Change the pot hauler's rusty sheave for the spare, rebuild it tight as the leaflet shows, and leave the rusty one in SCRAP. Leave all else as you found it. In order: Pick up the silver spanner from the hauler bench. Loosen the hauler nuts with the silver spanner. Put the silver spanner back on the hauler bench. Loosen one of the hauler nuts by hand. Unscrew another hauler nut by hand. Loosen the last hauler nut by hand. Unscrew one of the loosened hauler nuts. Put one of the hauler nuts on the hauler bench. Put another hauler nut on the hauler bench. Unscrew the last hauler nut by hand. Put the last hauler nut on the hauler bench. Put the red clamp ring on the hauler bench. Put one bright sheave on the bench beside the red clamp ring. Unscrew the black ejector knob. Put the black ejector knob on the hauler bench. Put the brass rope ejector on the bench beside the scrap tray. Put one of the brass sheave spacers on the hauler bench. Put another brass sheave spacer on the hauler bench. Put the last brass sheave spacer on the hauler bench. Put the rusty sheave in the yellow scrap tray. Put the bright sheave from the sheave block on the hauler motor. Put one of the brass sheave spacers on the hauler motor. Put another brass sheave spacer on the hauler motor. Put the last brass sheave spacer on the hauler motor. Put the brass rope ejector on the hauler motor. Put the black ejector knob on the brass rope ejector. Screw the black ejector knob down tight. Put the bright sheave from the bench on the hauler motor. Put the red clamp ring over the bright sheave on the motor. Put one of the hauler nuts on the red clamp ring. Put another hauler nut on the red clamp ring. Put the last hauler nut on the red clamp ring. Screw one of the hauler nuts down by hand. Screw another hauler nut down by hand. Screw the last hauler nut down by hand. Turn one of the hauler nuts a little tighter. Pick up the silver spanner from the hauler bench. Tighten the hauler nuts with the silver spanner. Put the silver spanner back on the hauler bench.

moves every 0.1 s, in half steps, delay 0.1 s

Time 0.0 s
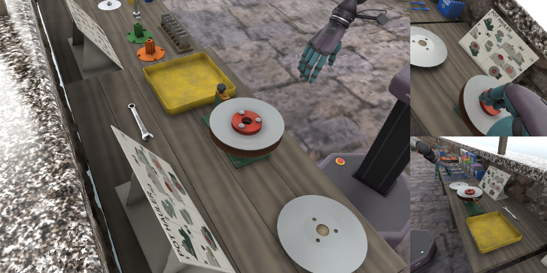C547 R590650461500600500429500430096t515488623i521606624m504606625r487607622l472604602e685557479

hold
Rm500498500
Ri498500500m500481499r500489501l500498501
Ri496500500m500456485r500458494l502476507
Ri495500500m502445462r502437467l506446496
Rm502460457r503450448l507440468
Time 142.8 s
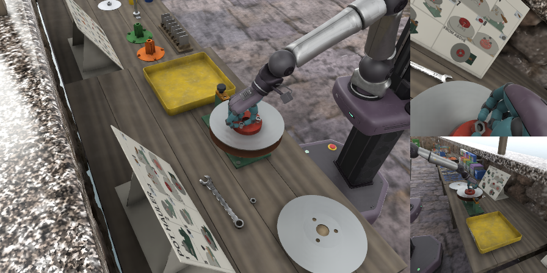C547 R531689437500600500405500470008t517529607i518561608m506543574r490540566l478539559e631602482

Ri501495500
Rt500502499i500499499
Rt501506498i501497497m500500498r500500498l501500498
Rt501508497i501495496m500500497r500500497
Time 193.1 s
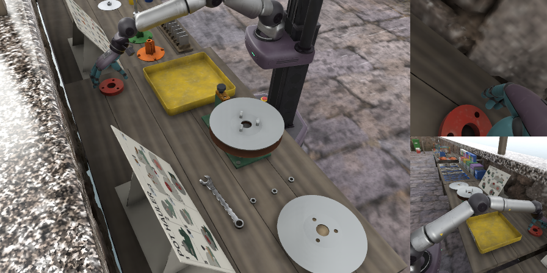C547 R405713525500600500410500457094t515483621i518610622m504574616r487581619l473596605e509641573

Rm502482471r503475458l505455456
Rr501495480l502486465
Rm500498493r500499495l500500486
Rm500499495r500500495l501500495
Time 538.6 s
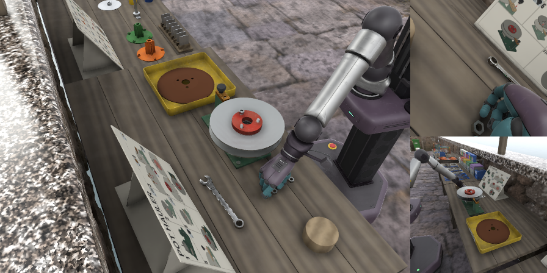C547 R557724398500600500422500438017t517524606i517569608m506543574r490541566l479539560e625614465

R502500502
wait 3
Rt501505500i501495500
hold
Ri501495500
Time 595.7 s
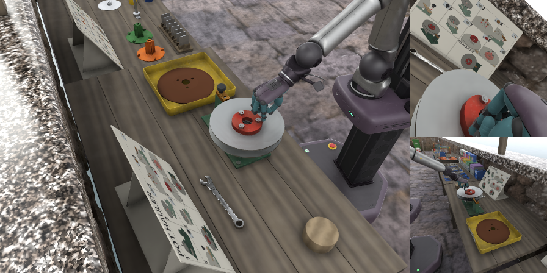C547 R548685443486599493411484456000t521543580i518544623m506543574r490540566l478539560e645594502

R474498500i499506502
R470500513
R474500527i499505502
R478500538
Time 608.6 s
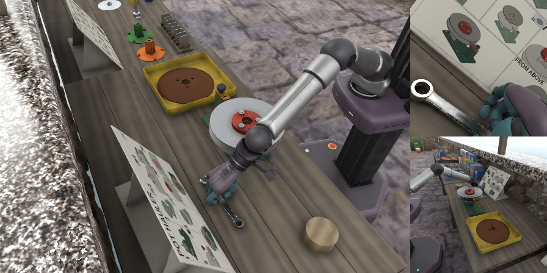C547 R514724390492600495416490447016t517525606i517569608m506543574r490540566l479539560e601638463

hold
hold
Rt501504501i501495500
hold
Ri501495500
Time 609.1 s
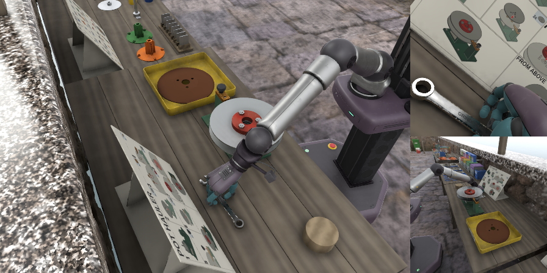C547 R514724390492600495415490448011t517528606i518565608m506543574r490540566l479539560e601638463

Rt500503500i500495500
Ri500495500
Rt500499500i500495500
Rt500496500i500497500
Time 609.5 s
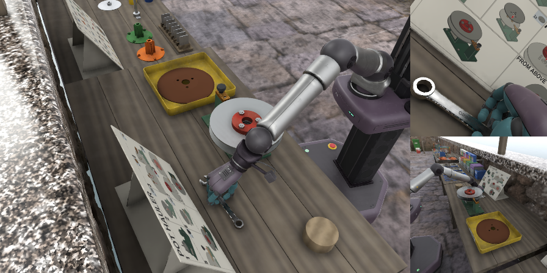C547 R514724390492600495415490448007t517530606i518560608m506543574r490540566l479539560e601638463

Rt500501500i500498499l500500499
Rt501504499i501497498m500500497r500500497l501500498
Rt501506499l501500497
Rt501506499i501495498m500500497r500500497
R500500502m500500497r500500497l501500497
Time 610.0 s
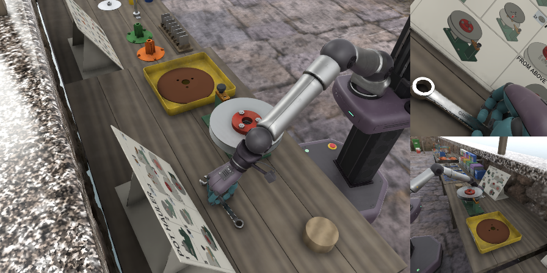C547 R514724390492600495415490448005t518532605i519560608m506543571r490540564l479539557e601638463

Rt500504499m500500497r500500497
Rm500500497r500500497l500500498
Rm500500497r500500497l500500498
hold
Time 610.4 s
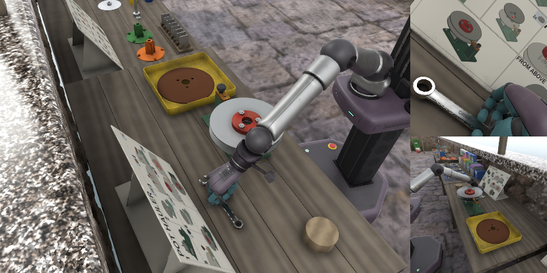C547 R514724390491600495415490448004t518533606i518560608m506543567r491540559l479539554e601638463

Rm500500497r500501498l500501498
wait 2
R502482502m500501498r499501499l500501499
R502462502
R502434502
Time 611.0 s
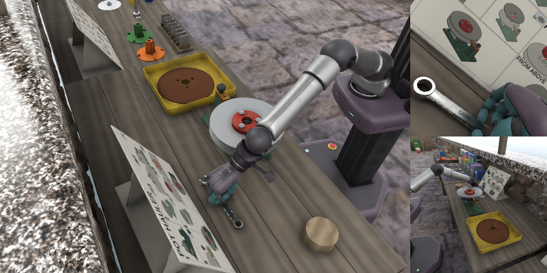C547 R514723390492600495415491448004t518533606i518560608m506544563r490541557l479540552e601638463

R500408502t500502498i501495497m500500501r500501500l500501500
R501392504
R501382504m500500502r500501501l500500501
R503380504
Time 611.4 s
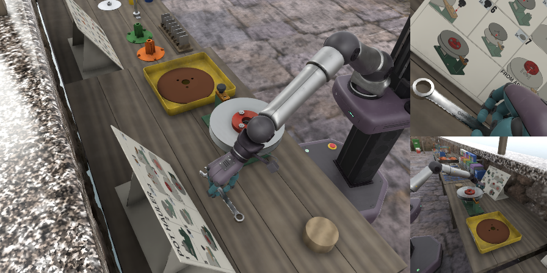C547 R514708390491600495415490448004t518533606i518560608m506544564r490542557l478541552e603632466

R503378504
R505378503m500500502r500500501l501500501
R510382508500502498500
R531398525500510500500
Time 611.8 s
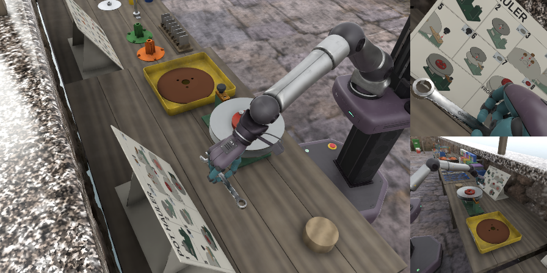C547 R515690390492600495415490448004t518533606i518560608m506544566r490542559l479541553e606626469

R558422543500518500500
R584452561500526502500
R598474572502530502500
R603490578502532502500
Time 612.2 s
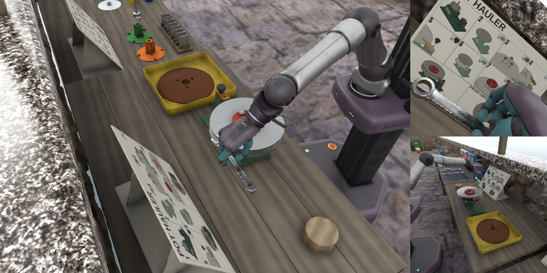C547 R523681395491599496411490456005t518533606i518560608m506544566r490542559l479541553e614618471

R605496581502534500500
R605498581502534500500
R605502579502534500500e595450534
R591516572502528502500
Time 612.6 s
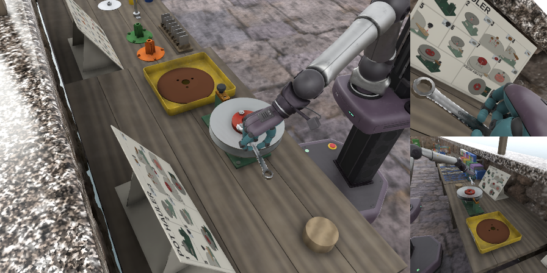C547 R541680409490599499404490474005t518533606i518560608m506544566r490542559l479541553e635604476

R575534558502524502500
R549546538
R528548520
R512534508
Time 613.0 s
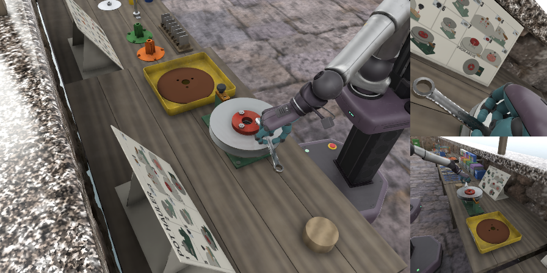C547 R550685416489599500402489484005t518533606i518560608m506544566r490542559l479541553e642601479

hold
hold
hold
hold
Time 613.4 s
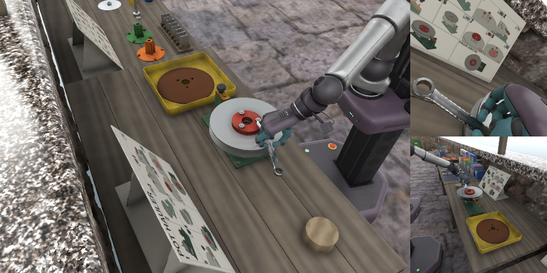C547 R551689416489599501402490484005t518533606i518560608m506544566r490542559l479541553e642601477

R500500502499500496500
R499502504498500490500
R497504507498500486500
R495504509497498484500
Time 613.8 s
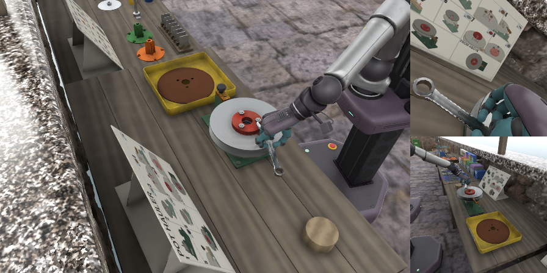C547 R551689416493600500401493484005t518533606i518560608m506544566r490542559l479541553e640601478

R498504511498498486500
R496500513
R496498515499500496500
R497498517500502498500
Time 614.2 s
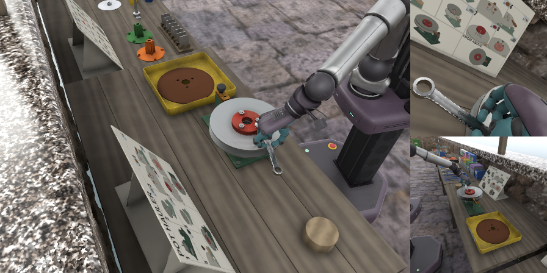C547 R550690418499600499401499484005t518533606i518560608m506544566r490542559l479541553e638601479

R497498517t499502499
R495498519500504500500
R495498517
R495498517
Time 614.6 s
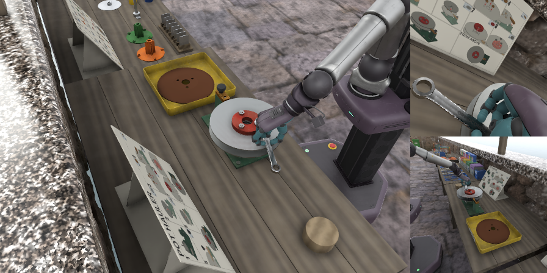C547 R549690420499600500401499485005t518532607i518560608m506544566r490542559l479541553e638601480

R495498517
R497496517
hold
hold
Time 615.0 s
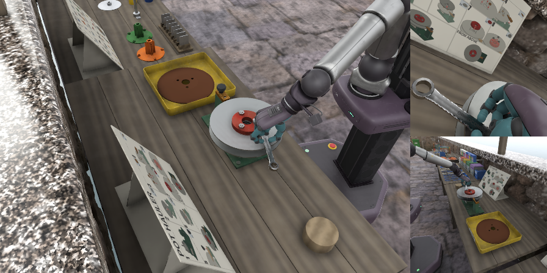C547 R549690422499600500401499486005t518532607i518560608m506544566r490542559l479541553e638601481

R501498506
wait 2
Rt499501499i500497499
Rt500501500i500499500
Rt500498500i500502500
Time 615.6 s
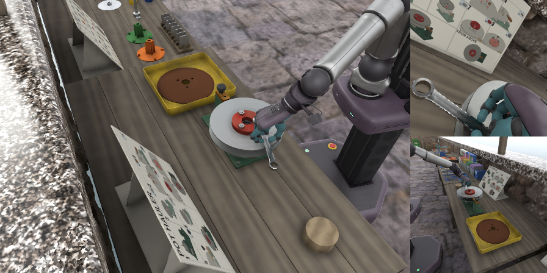C547 R549690422499600500401499485005t518532607i518560608m506544566r490542559l479541553e638601481

Rt500496501i500504500
Rt499493499i499508499m500500501r500500501l500500501
Rt499496500m500499504r500500502
Rt499498499m500499505r500500503l500499502
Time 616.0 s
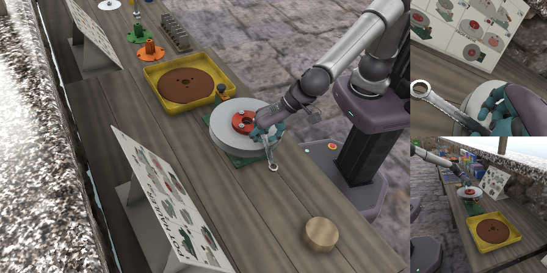C547 R548690423499600500401499486011t518528607i518564608m506544567r490542559l479541554e638601481

Rm500500505l501498503
R501498496m500500504r500500502l501498503
R502500477501502504500r500500502l501499503
R503500457501504506500r500500502l500500502
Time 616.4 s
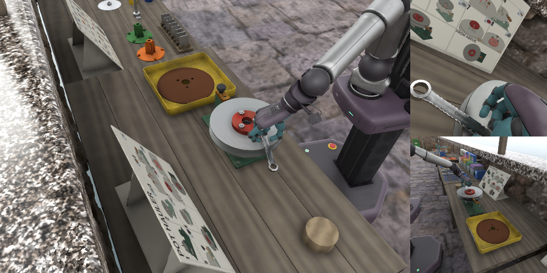C547 R549690422499600500401499486015t517526606i517568607m506544573r490542562l479539557e638601481

R508500438
R510500427r500499501l500500501
R512504427l500500501
R509510436498502500500r500499501
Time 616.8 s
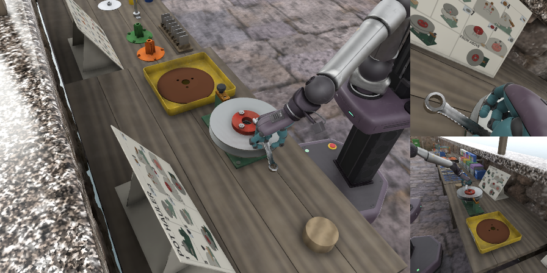C547 R549690414497600500401497487015t517526606i517568607m506543574r490542564l479539559e638603476

R500514453498506500500
R487512474498512500500r500499501
R474508488500522500500
R463504496500528500500
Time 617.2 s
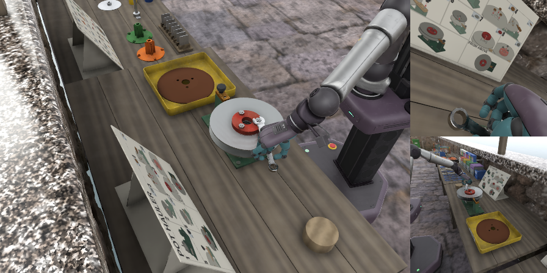C547 R549692406497600500401497490015t517526606i517568607m506543574r490541565l479539560e636607470

R454500502500534500500
R450500505500536500500t500501500
R448500507500538500500
R447500509500538500500
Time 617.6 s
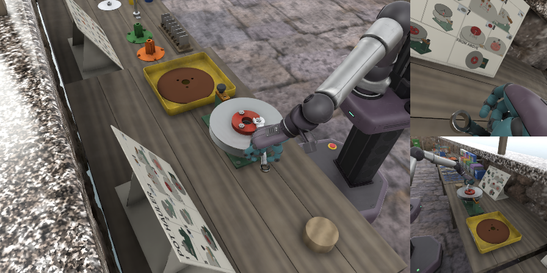C547 R543693405497600501400497506015t517525606i517568607m506543574r490540566l479539560e633611464

R447498513500538502500
R450500515500536502500
R456500516500532500500t501503499
R464500514500526500500
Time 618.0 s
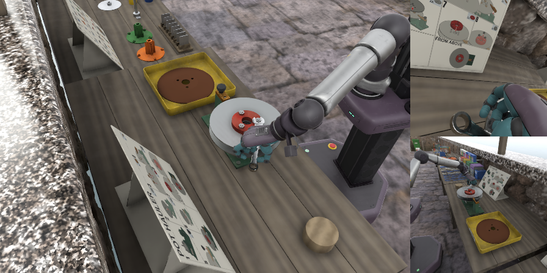C547 R536693406497600501403497525016t516524607i517568607m506543574r490540566l479539560e629617458

hold
R483500509t502505499
hold
hold
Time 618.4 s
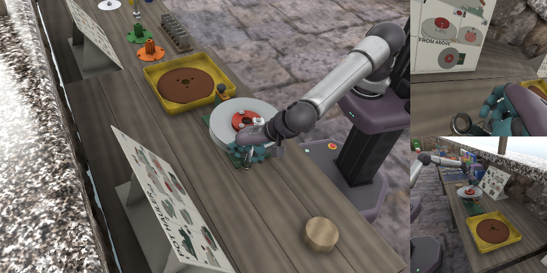C547 R532693407497600501407497536017t516524607i517568607m506543574r490540566l479539560e626621456

Rt502506498
Rt502507498
R493498507
R490498510500504500500t502508498
R484498511500506500500
R480498512500508500500t503509497
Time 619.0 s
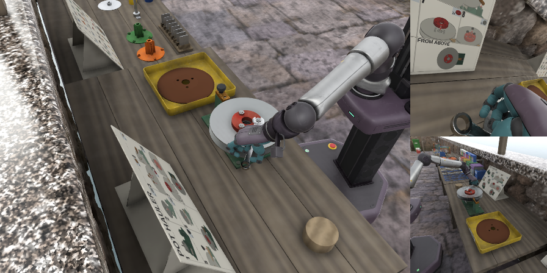C547 R531693407497600501407497536017t517524607i517568607m506543574r490540566l479539560e625622456

R478498514500510500500
R478498514500510500500t503510497
R478498514498510500500t502509498
R480498514500510500500
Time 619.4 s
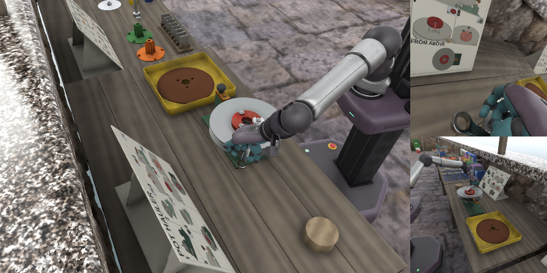C547 R529693408497600502408497540016t517524606i517568607m506543574r490540566l479539560e624623455

R480498514500512500500
R478498516500512502500
R500500502500500500500
R502500502t502510498
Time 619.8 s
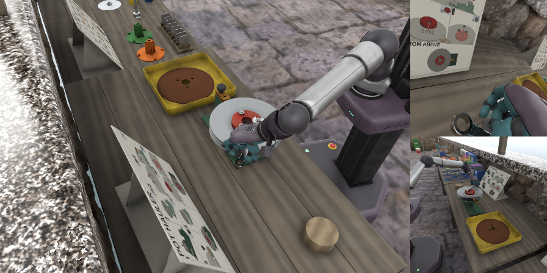C547 R528693408497600501411497545017t517523607i517568607m506543574r490540566l479539560e622625454

R502500502500494500500
hold
R497498507
hold
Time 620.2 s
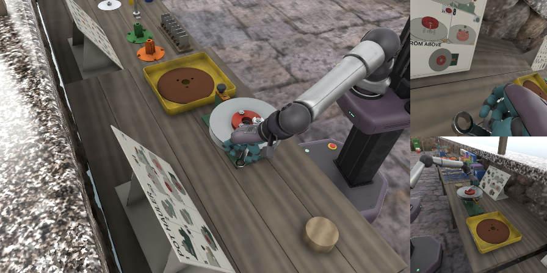C547 R529693408497600501410496543016t517525607i517568607m506543574r490540566l479539560e623624454

hold
R501498506500494500500
R511498502500488500500t502507498
R518498499500482500500
R526498498500478500500
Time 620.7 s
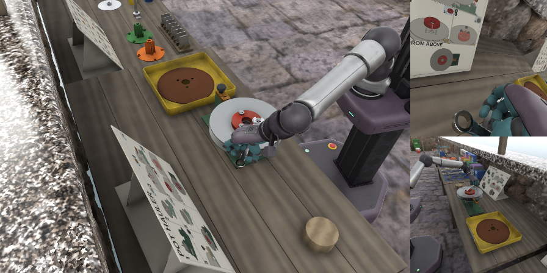C547 R529693408497600501409496541014t517526607i517568607m506543574r490540566l479539560e624623455

R526496496500478500500t501504499
R524496496500480500500t500501499
R516494497t499497500
R508492501t499495501
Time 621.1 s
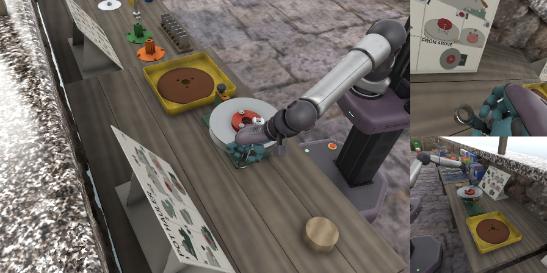C547 R532693407496600501405496531009t519532605i517568607m506543574r490540566l479539560e627619457

R499486508501502504500t499496501
R495482517501508506500
R498482535
R509488553501506504500
